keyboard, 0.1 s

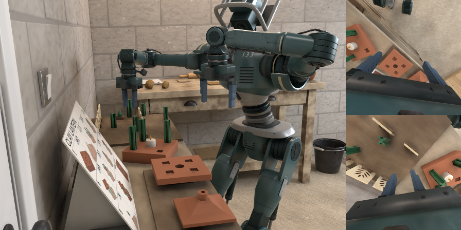R -194 314 1453, -1 100 -1, 86 1 -52, 38. L 140 234 1101, 0 100 0, 65 0 -76, 110. Base. Camera 479, -1 24 97, 100 3 0

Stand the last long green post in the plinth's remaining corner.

R> a3 w23 e2
